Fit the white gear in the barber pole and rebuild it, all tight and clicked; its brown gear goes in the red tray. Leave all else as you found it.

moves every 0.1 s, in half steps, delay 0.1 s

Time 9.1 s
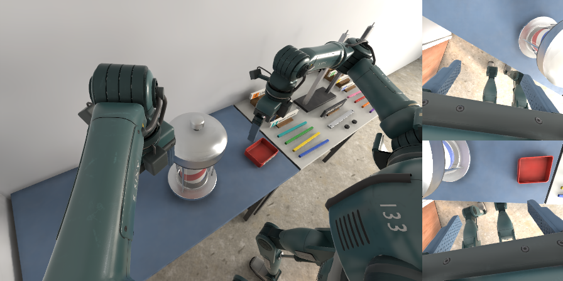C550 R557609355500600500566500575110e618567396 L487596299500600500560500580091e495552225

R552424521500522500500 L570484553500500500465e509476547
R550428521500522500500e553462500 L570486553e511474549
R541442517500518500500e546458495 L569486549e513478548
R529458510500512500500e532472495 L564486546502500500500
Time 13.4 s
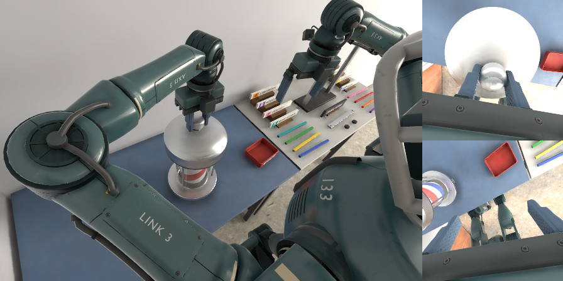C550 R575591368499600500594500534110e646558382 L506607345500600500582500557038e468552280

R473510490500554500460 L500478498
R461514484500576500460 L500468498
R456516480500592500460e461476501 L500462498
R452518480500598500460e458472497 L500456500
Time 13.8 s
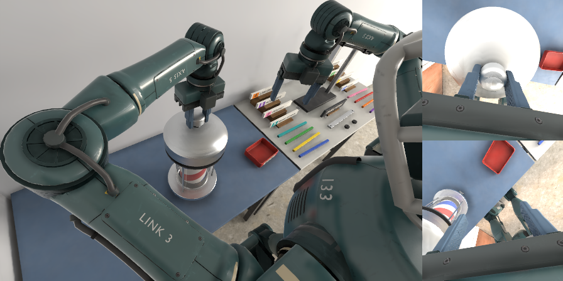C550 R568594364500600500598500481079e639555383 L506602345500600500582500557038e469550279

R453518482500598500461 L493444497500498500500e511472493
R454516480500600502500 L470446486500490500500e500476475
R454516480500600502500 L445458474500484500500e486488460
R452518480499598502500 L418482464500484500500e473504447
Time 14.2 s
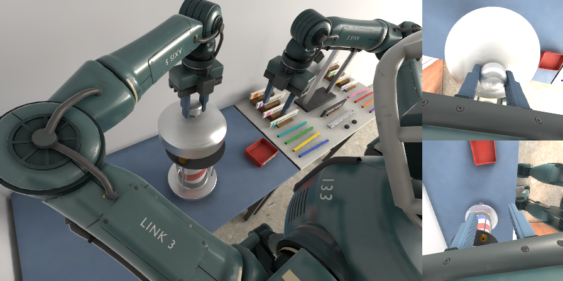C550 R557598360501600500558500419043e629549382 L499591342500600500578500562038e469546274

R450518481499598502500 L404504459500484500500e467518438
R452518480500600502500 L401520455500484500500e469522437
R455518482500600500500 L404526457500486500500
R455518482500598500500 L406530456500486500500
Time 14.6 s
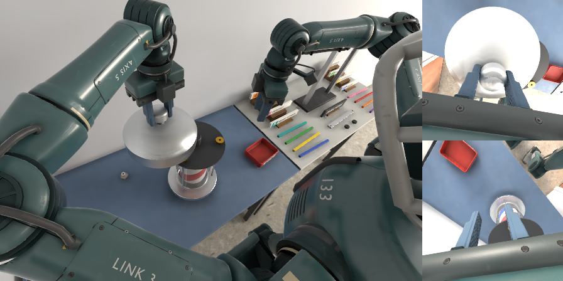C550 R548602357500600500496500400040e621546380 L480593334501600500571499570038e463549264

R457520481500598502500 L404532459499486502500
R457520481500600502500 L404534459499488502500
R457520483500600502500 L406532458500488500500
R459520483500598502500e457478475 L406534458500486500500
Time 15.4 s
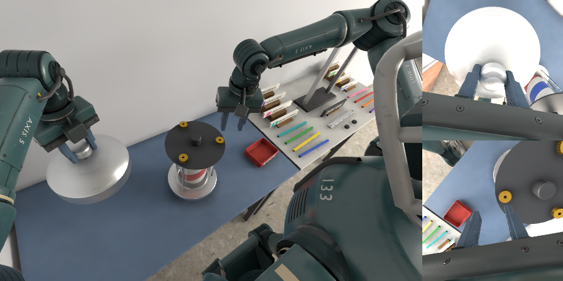C550 R528612349500600500400500507040e598537369 L436611315500600500554500584038e456563243

R473528488500594502500 L422564467500486500500
R482526494500576502500 L432576471500484500500
R489522498500554500500 L441584475500484500500
R496512499500528500500 L454592480500484500500
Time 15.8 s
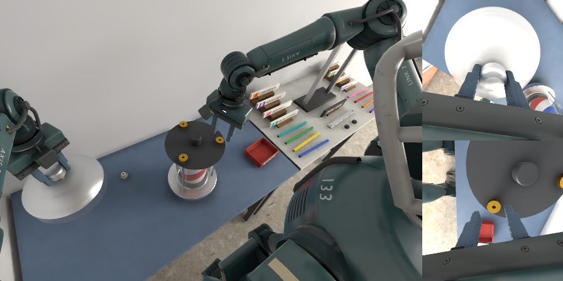C550 R524618347500600500420500561040e592536364 L420628308501600500544500590038e455570242

L466598485500486502500
L477602491500486502500
L486604495500486500500e498532519
L493606497500486500500e498530525
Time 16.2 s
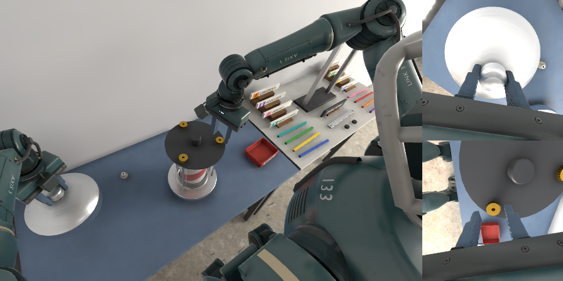C550 R524618347500600500423500563040e592536364 L414651306500600500534500594038e454578245

L498602500500488500500e500540527
L500586500500490500500e501540522
L500566500500494500500e503530520
L502542500
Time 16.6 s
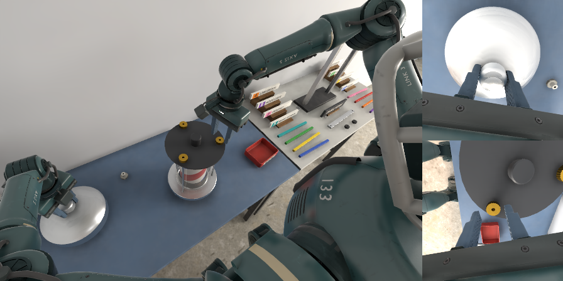C550 R524618347500600500422500563040e592536364 L414670306500600500526500596038e455586250

L502522501
L500508502
hold
L500504500
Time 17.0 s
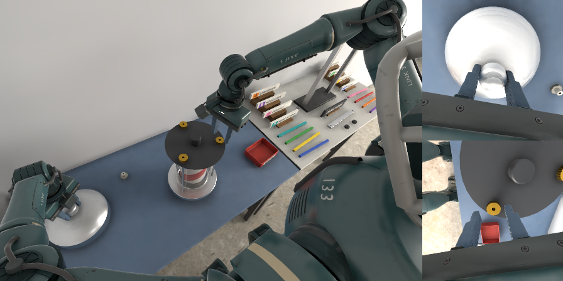C550 R524618347500600500422500563040e592536364 L414673306500600500526500596038e455587251

hold
R500504500
R499518502
R497532503
R499532502
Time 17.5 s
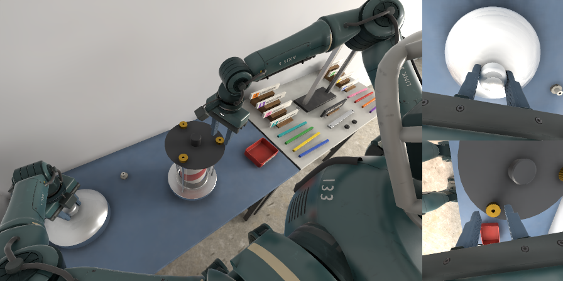C550 R524622347500600500422500563040e590537365 L414673306500600500526500596038e455587251

R500522502500500500478
R500510502
R498504500
hold
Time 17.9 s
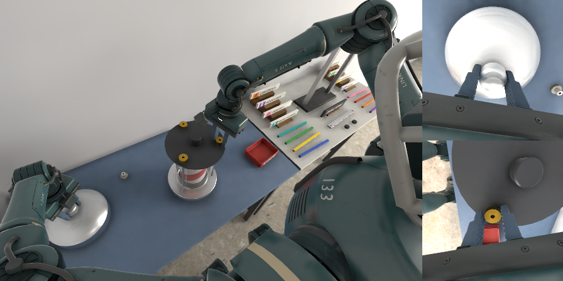C550 R524625347500600500422500563025e590538365 L414673306500600500526500596038e455587251

hold
hold
R498500500500494500500
R498500500500454500490
R498500500500412500500
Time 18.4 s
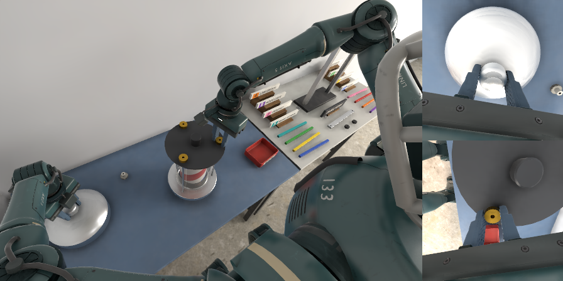C550 R524625347500600500421500562024e590539365 L414673306500600500526500596038e455587251

R498500500500394500500
R498500500500392500500
R498500500500392498500
R498500500500390498500
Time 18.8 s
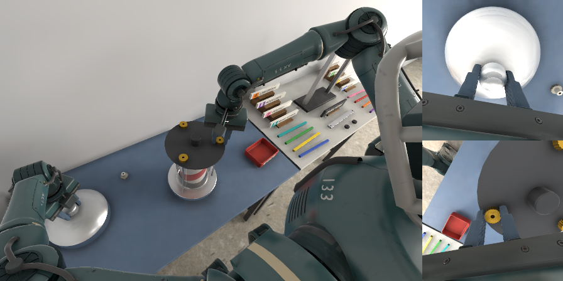C550 R524625347500600500402500483024e591546371 L414673306500600500526500596038e455587251

R498500500500390500500
R498500500500390500500e502520510
R498500500502392500500
R498500500502392500500
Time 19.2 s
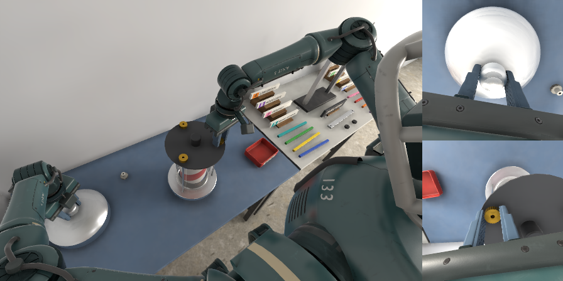C550 R524625347500600500438500421024e592550373 L414673306500600500526500596038e455587251

R498500500502390500500
R498500500502390500500
R498502500501390498500
R498502500502390500500e497514505
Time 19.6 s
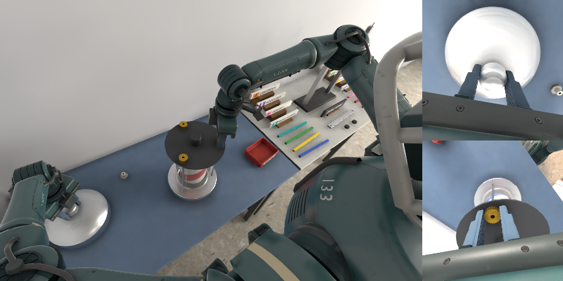C550 R524625347500600500527500404024e592556376 L414673306500600500526500596038e455587251

R498502500502392500500
R498502500502392500500
R498502500500390500500
R500502500500390500500
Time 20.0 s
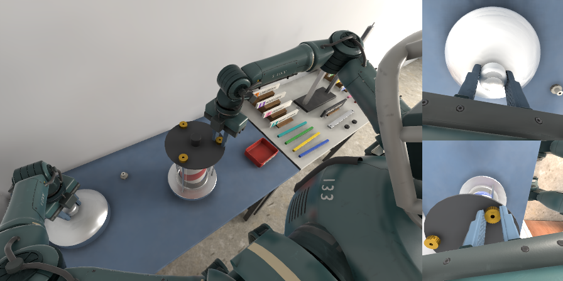C550 R524625347500600500589500455024e592560377 L414673306500600500526500596038e455587251

R500502500500390500500
R500502500502390500500e500508502
R500502500502392500500
R500502500502392500500
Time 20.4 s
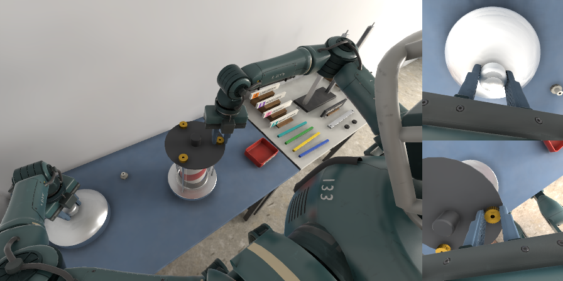C550 R524625347500600500597500526024e592562378 L414673306500600500526500596038e455587251

R500502500500390498500
R500502500500390498500
R500502500501390498500
R500502500501398498500e498506500
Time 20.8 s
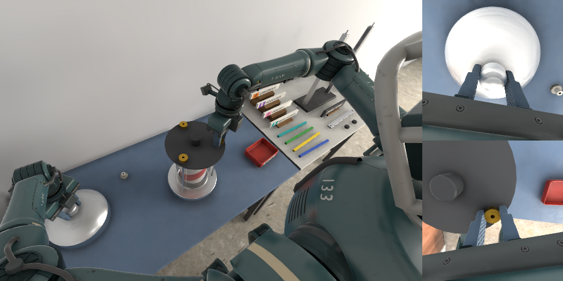C550 R524625347499600500537501593024e592566379 L414673306500600500526500596038e455587251

R500502500501436498500
hold
hold
hold
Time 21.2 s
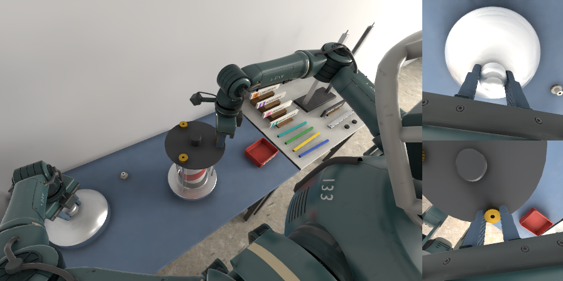C550 R524625347500600500499500600024e592567379 L414673306500600500526500596038e455587251

R500502500502500500510
R500502500502500500509
hold
hold
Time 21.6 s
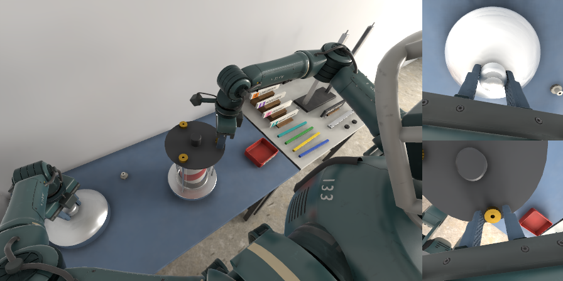C550 R524625347500600500498500600033e592567379 L414673306500600500526500596038e455587251

R499500502500526500500
R500500502498572500500
R500500500498602500500
R498500500500612500500e499484496
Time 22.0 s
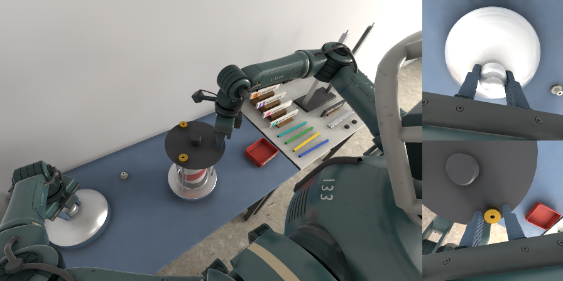C550 R524625347500600500524500597033e592566379 L414673306500600500526500596038e455587251

R498500500500614500500
R500500500500614500500
R500500500500612500500
R498500500500612502500
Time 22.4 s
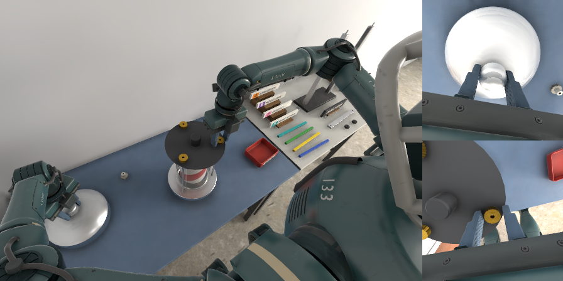C550 R524625347500600500593500536033e592563378 L414673306500600500526500596038e455587251

R498500500500614502500e503478495
R500500500498614500500
R498500500498612500500
R498500500500612500500
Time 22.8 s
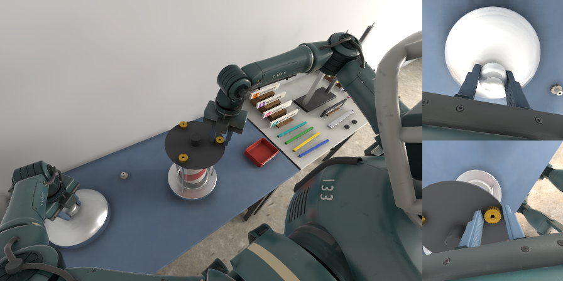C550 R524625347500600500593500462033e592559377 L414673306500600500526500596038e455587251

R500500500500612500500
R500502500500614500500e500478492
R498500500500614502500
R498500500500612502500
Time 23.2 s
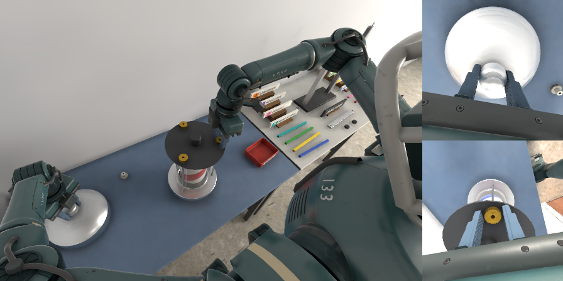C550 R524625348500600500521500402033e592554375 L414673306500600500526500596038e455587251

R500500500500612500500
R500500500498614500500
R498500500498614500500e499472486
R498500500500612500500
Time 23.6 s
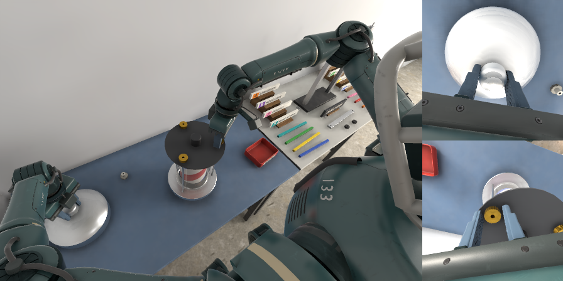C550 R524625347500600500440500420033e592550373 L414673306500600500526500596038e455587251

R498500499500612500500
R500502498500612500500
R500500502500588500488
R500500500500542500500
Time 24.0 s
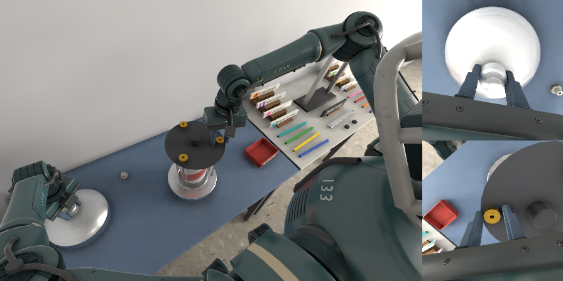C550 R524625347500600500400500491033e591544370 L414673306500600500526500596038e455587251

hold
hold
R498502499500472500500
R498502499500426500495
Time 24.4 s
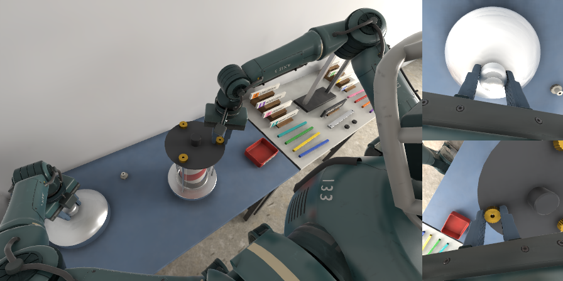C550 R524625348500600500400500499024e591545370 L414673306500600500526500596038e455587251

R498502500500392500500
R500502500500382500500
R500502500500380498500
R500502500500382498500e500520510
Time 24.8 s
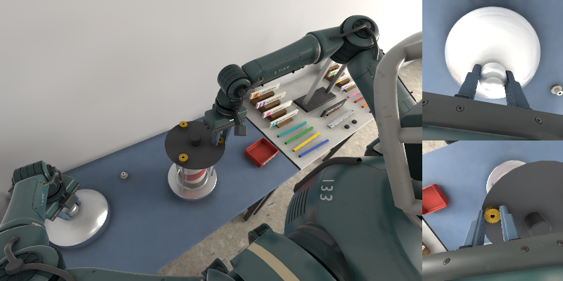C550 R524625348500600500430500428024e592551373 L414673306500600500526500596038e455587251

R500502500500382500500
R500502500502382500500
R500502500502382500500
R500502500501382498500
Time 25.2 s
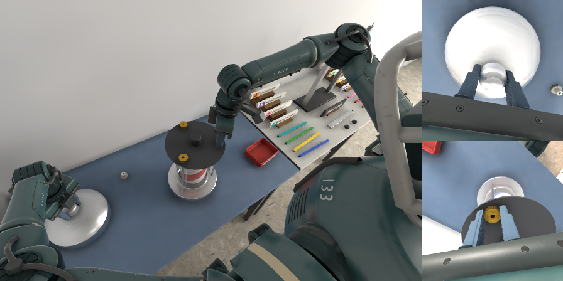C550 R524625347499600500513500401024e592555376 L414673306500600500526500596038e455587251

R500502500501382498500
R500502500500382498500e499514504
R500502500500384500500
R500502502500384500500
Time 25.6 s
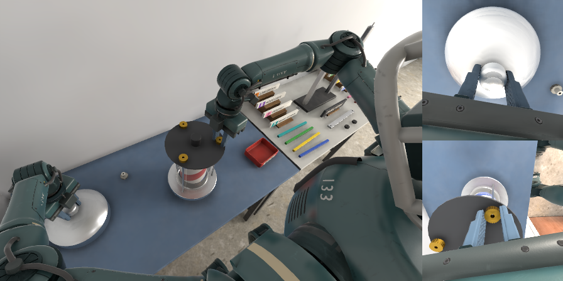C550 R524624347500600500585500448024e592559377 L414673306500600500526500596038e455587251

R500502502500382498500
R500502502501382498500
R500502502502382500500
R500502502500382498500e500508502
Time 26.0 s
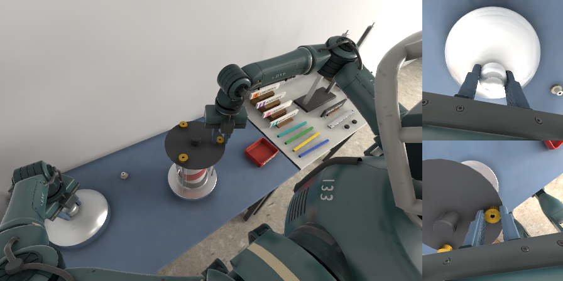C550 R524624347500600500594500534024e592564378 L414673306500600500526500596038e455587251

R500502502500382498500
R499502502502384500500
R499502502502384500500
R500502500502382500500
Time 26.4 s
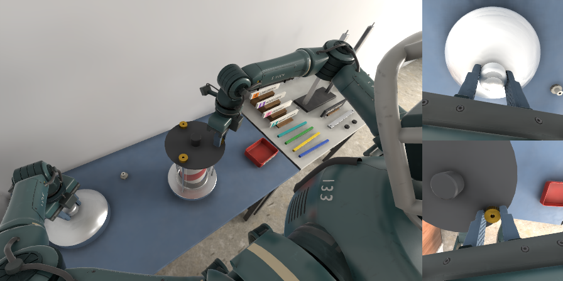C550 R524624347500600500533500594024e592566379 L414673306500600500526500596038e455587251

R500502500502408500500
R500502500501456498500
hold
hold
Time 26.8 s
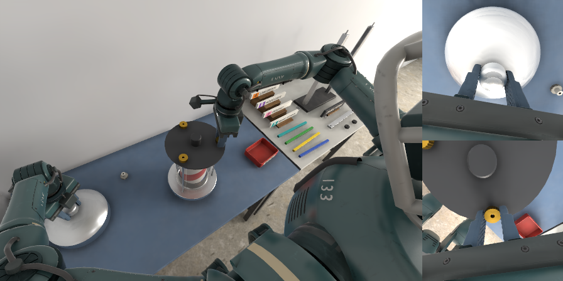C550 R524624347500600500480500598024e592568379 L414673306500600500526500596038e455587251

R500502500500500500510
R500502500500500500509
hold
R498500500
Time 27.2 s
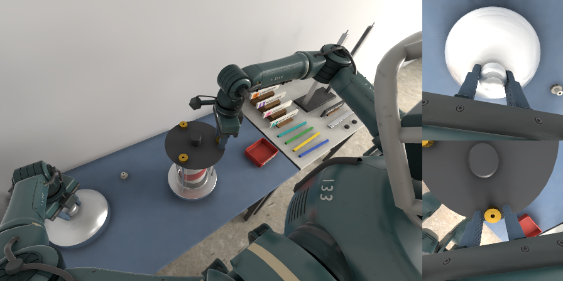C550 R524625347500600500480500598033e592568379 L414673306500600500526500596038e455587251

R498500500500508500500
R498500500500550500500
R498500500500594500500e501484498
R498500500500614500500
